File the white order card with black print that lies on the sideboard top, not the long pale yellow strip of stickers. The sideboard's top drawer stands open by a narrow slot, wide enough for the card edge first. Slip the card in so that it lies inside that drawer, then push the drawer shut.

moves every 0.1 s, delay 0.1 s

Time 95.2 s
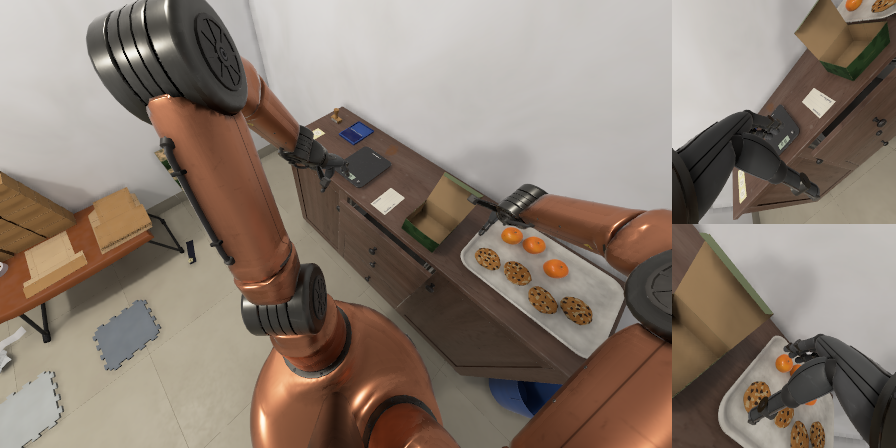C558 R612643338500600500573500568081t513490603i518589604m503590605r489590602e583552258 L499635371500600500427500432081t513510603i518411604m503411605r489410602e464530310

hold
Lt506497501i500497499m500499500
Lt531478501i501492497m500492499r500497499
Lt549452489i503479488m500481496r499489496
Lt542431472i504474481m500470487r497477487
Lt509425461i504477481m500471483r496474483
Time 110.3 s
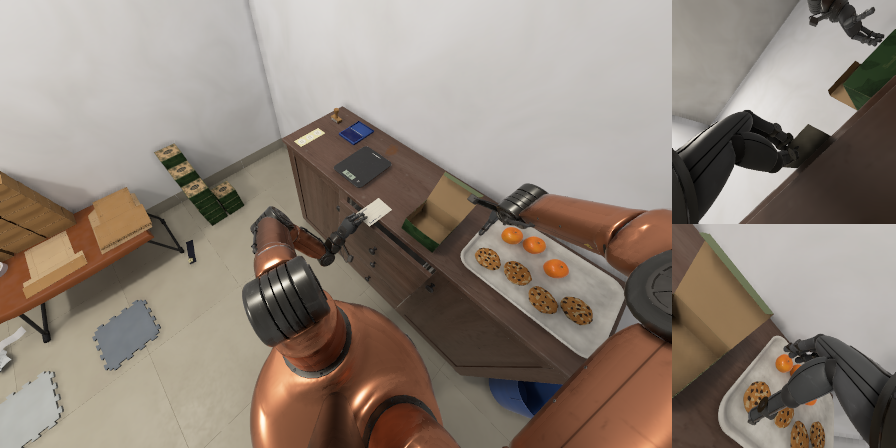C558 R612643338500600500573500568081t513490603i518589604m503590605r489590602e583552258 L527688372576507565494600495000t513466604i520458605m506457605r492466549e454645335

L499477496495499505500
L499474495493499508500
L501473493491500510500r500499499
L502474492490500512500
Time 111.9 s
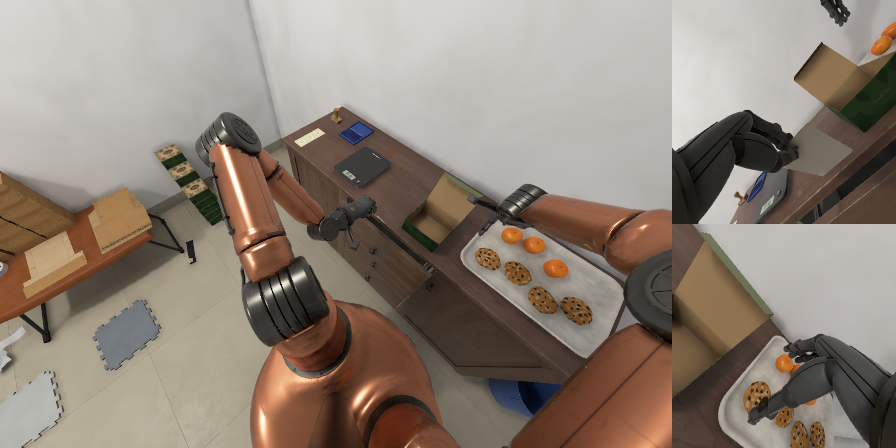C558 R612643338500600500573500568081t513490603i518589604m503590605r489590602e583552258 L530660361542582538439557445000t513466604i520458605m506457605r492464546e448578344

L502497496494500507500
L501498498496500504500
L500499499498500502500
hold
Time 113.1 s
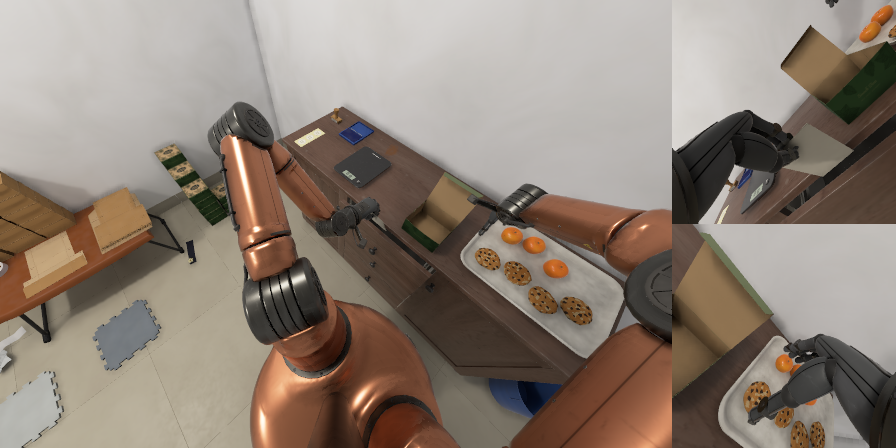C558 R612643338500600500573500568081t513490603i518589604m503590605r489590602e583552258 L533666360534589531437546437000t513466604i520458605m506457605r492464546e454576346

L507524506e505528508
L508528507e504533507
L508531507
L507531506
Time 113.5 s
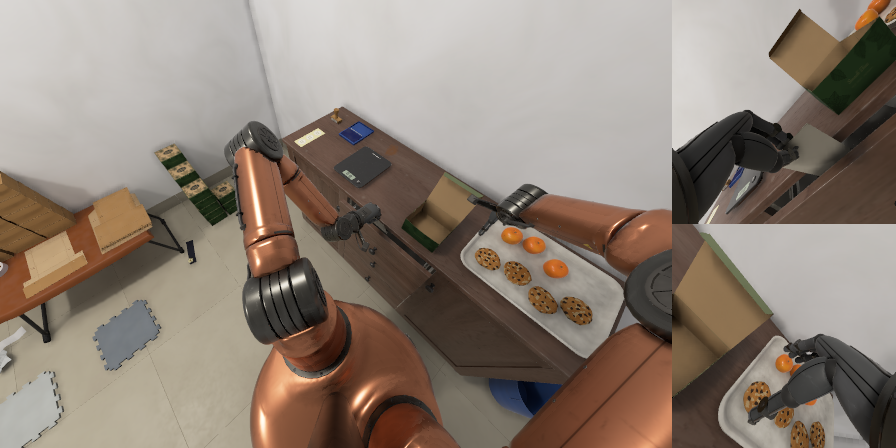C558 R612643338500600500573500568081t513490603i518589604m503590605r489590602e583552258 L536677363534589531437546438000t513466604i520458605m506457605r492464546e456588350

L506526505500499500500t502488495i498507497
L505520504
L503513503
L501508502t502491497i498505498m499504498
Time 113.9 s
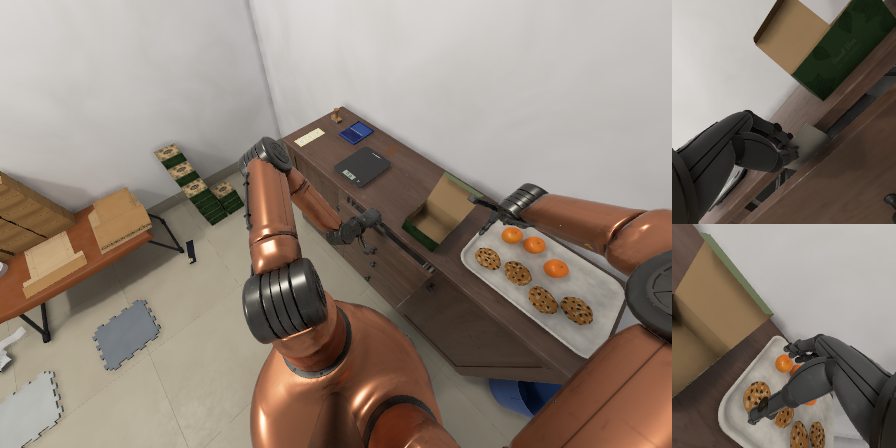C558 R612642338500600500573500568081t513490603i518589604m503590605r489590602e583552258 L538687366534589532437546437000t513466604i521458605m506457605r492464546e459599351

Lt500497499i499501499m500501499
Lt500501500i500499500m500499500
Lt500503500i500497500m500497500
Lt500505500i501495500m500495500
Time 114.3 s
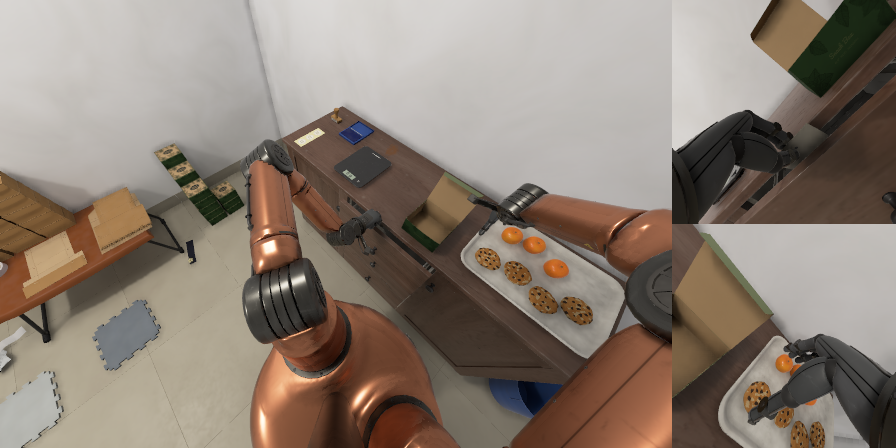C558 R612643338500600500573500568081t513490603i518589604m503590605r489590602e583552258 L539689366534589532437546437000t513468604i521457605m506456605r492464546e460601351

Lt500507500i500492500m500492500r500501504
Lt500504500m500494500r500502506
Lt500501500r500502507
Li499498500
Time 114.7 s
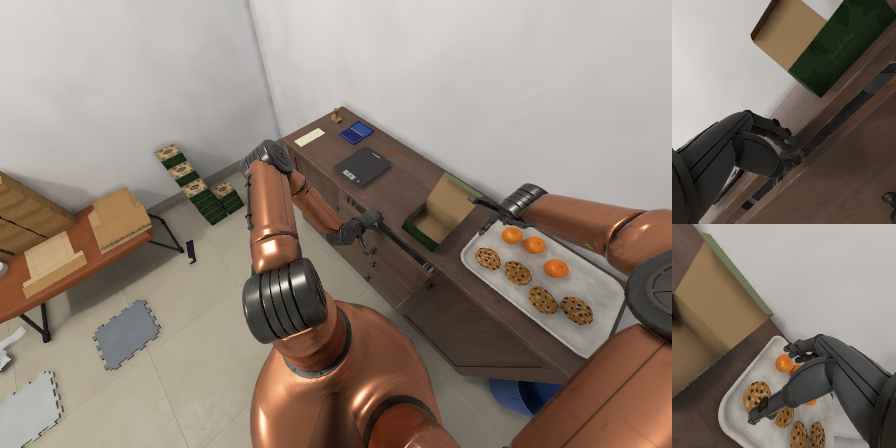C558 R612643338500600500573500568081t513490603i518589604m503590605r489590602e583552258 L539689366534589532437546437012t513473604i521450605m506449605r492466551e460601351

Lr500500503
hold
Lt500500501
hold
L500500499
L498500497501501498500
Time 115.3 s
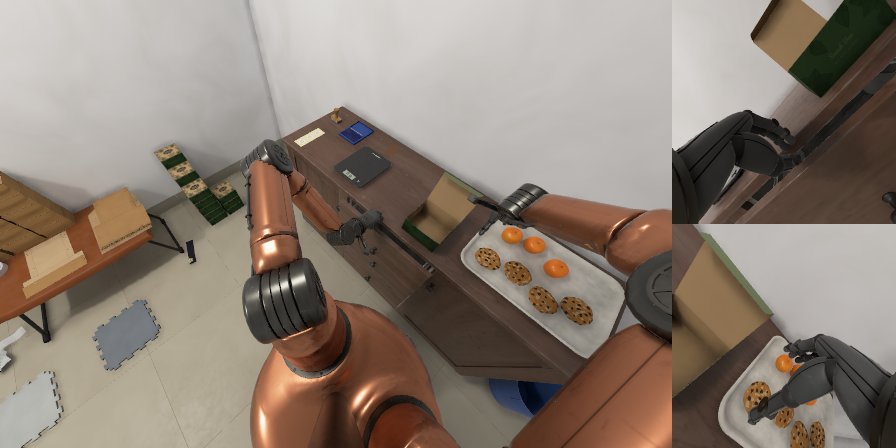C558 R612643338500600500573500568081t513490603i518589604m503590605r489590602e583552258 L539689366534589532437546437012t513473605i520448605m506448605r492466555e460601351

L495500495503501497500
L489500492506501495500
L486501488509502492500
L484504486511502489500
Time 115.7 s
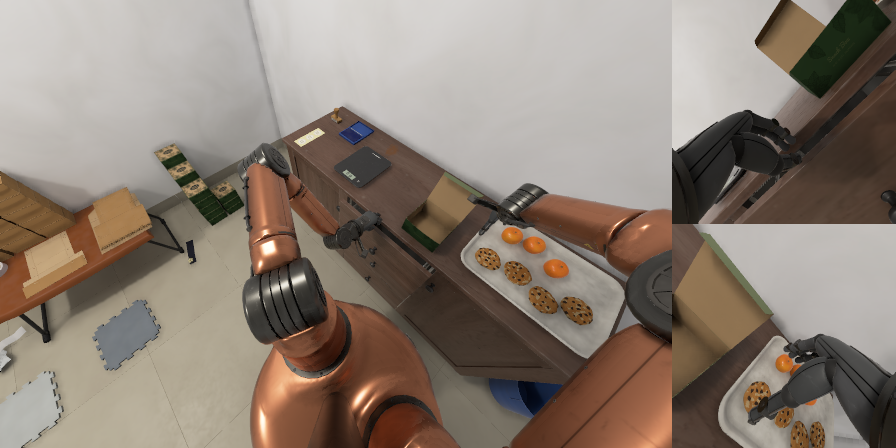C558 R612643338500600500573500568081t513490603i518589604m503590605r489590602e583552258 L536689364538586535439552440012t513473605i520448605m506448605r492466555e456604350

L484508487512502487500
L488513490513501486500
L493519493513500486500
L496523496513500486500
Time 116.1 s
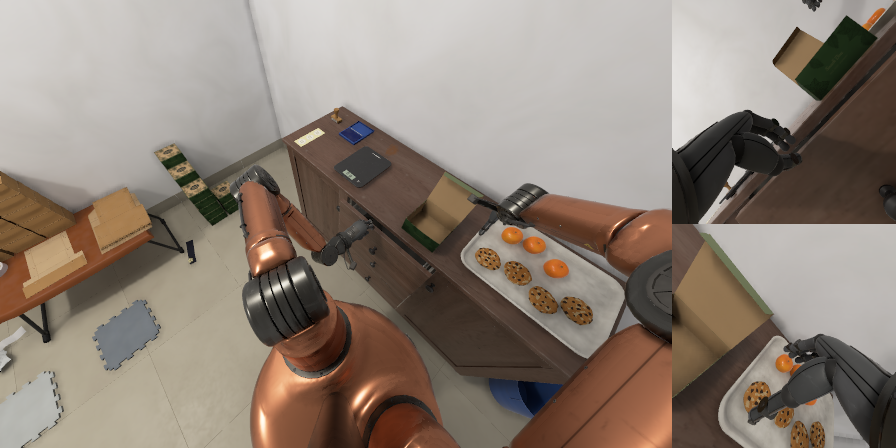C558 R612642338500600500573500568081t513490603i518589604m503590605r489590602e583552258 L531691359551573546446569451012t513473605i520448605m506448605r492466555e449619345

L498525498513500486500e504548480
L500525500512500487500
L501524501511500488500
L504522503509500490500
